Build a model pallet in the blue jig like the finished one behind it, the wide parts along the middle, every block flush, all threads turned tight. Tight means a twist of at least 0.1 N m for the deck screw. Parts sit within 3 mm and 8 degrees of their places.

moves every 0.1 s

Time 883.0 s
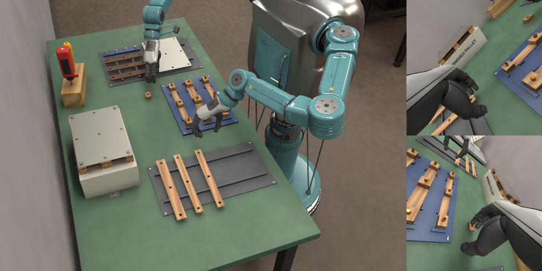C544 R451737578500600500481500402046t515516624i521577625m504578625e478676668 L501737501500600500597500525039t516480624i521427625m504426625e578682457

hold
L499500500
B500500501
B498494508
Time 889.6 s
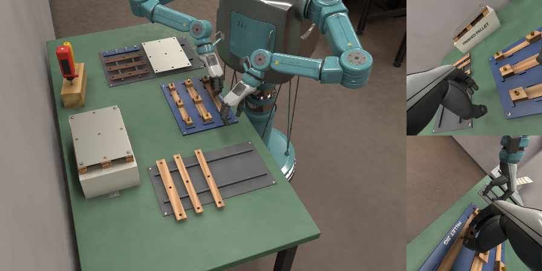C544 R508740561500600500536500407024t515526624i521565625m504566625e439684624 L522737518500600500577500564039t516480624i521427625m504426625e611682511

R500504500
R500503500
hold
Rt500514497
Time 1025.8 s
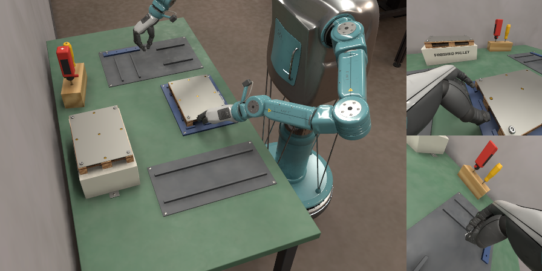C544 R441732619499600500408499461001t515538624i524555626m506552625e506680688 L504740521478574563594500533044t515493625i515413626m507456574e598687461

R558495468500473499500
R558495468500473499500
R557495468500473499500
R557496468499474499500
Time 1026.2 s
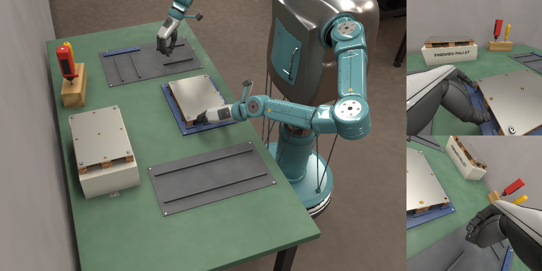C544 R465730606499600501429500429001t515538624i524555626m506552625e509679691 L504739521478574563594500533044t515493625i515413626m507456574e598687461

R557497468499476499500
R556499469500479499500e492498488
R552502471500482499500t501505499m500499500
R545506475500485499500i499495498
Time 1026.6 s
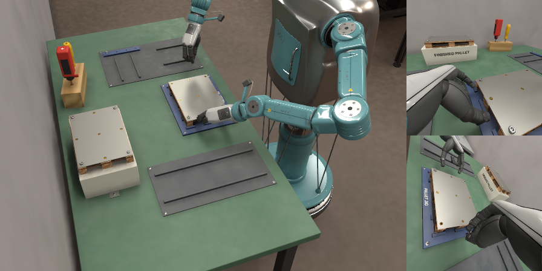C544 R489729593499600500454500411001t515537624i524555626m506552625e506679687 L504740521478574563594500533044t515493625i515413626m507456574e598687461

R535510481500490499500
R522514488500494499500t501505499i499496499
R511514494499496499500
R504509498
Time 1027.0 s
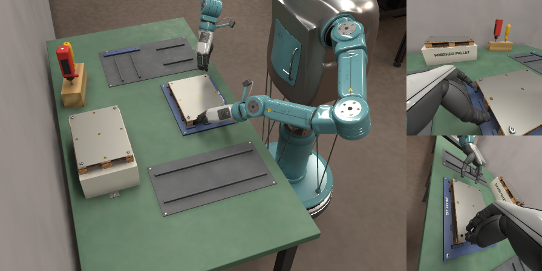C544 R500734587500600500465500406001t515537625i524555626m507552625e504683682 L504739521478574563594500533044t515493625i515413626m507456574e598687461

hold
hold
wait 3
R499500500
hold
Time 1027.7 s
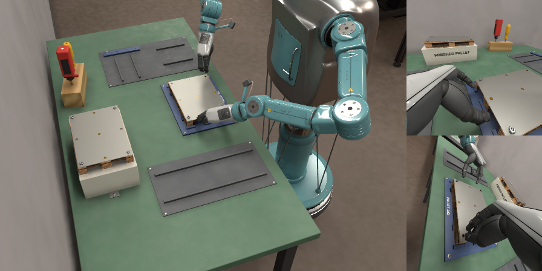C544 R499735587501600500465500406001t515537625i524555626m507552625e504684683 L504739521478574563594500533044t515493625i515413626m507456574e598687461

hold
hold
R500504499501500501500t501505498i499495498
R500508498t501506498
R500508499
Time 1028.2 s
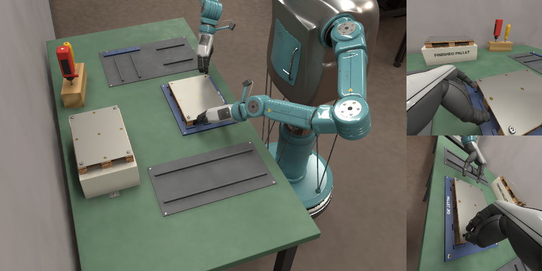C544 R499737586500600500465500406001t515537624i524555626m507552625e504684682 L504739521478574563594500533044t515493625i515413626m507456574e598687461

R499506500
R500504500
R500503500
R500502500
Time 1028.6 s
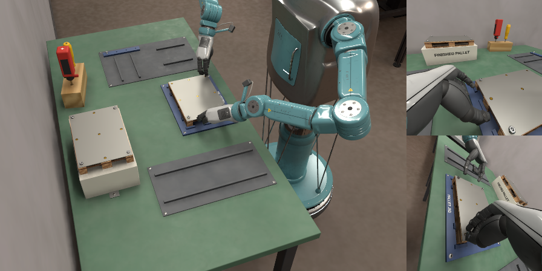C544 R499739586500600500465500406001t515537624i524555626m507552625e504685682 L504739521478574563594500533044t515493625i515413626m507456574e598687461

hold
hold
hold
R500499500
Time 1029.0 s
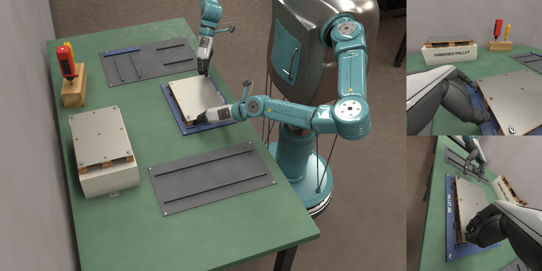C544 R499739586500600500465500406001t515537624i524555626m507552625e504685682 L504739521478574563594500533044t515493625i515413626m507456574e598687461

R500497500
hold
hold
R501500500
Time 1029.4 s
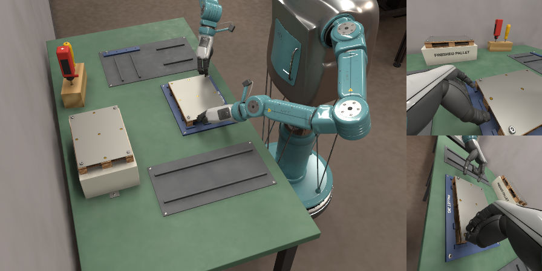C544 R499738586500600500465500406001t515537624i524555626m507552625e504685682 L504739521478574563594500533044t515493625i515413626m507456574e598687461

R501501500
R500502500
R500503500
hold
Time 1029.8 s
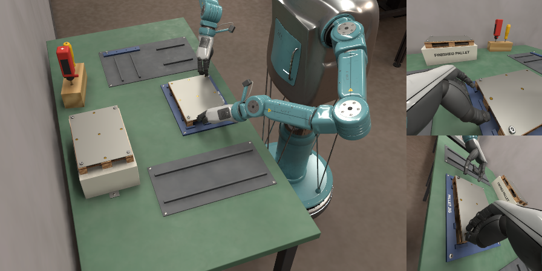C544 R499739586500600500465500406001t515537624i524555625m507552625e504685682 L504739521478574563594500533044t515493625i515413626m507456574e598687461

hold
hold
R500499500
R500497500
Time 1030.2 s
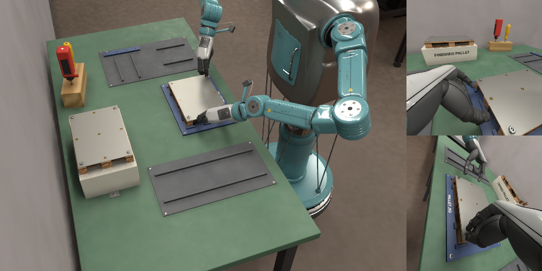C544 R499739586500600501465500406001t515537624i524555625m507552625e504685682 L504739521478574563594500533044t515493625i515413626m507456574e598687461

hold
hold
R499500499
R499501499
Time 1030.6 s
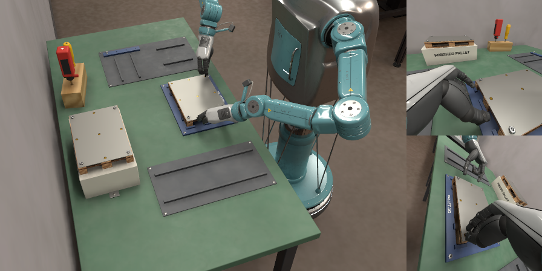C544 R499738586500600500465500406001t515537624i524555625m507552625e504685682 L504739521478574563594500533044t515493625i515413626m507456574e598687461

R500502500
R501503500
hold
R500501500
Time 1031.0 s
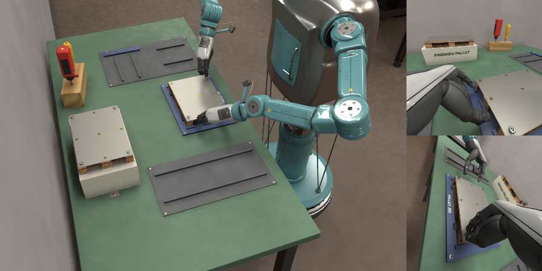C544 R499739586500600500465500406001t515537624i524555625m507552625e504686681 L504739521478574563594500533044t515493625i515413626m507456574e598687461

hold
hold
hold
R500501500
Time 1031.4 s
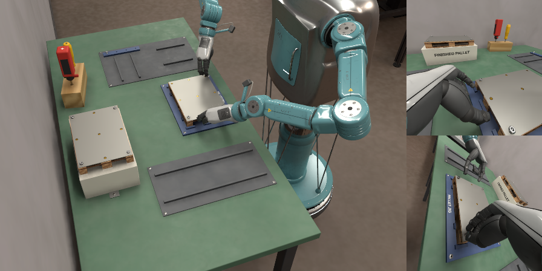C544 R499739586500600500465500406001t515537624i524555625m507552625e504686682 L504739521478574563594500533044t515493625i515413626m507456574e598687461

hold
hold
R500499500t502507498i498495498
R500497500t502508498i498494498
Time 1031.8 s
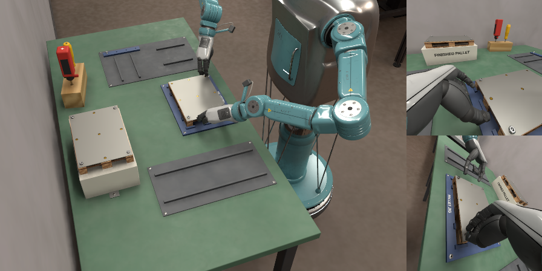C544 R499739586500600501465500406001t515537624i524555625m507552625e504686681 L504739521478574563594500533044t515493625i515413626m507456574e598687461

Rm500498499
R500499499t502506498i499495498m500499499
Rm500499500
R500501499
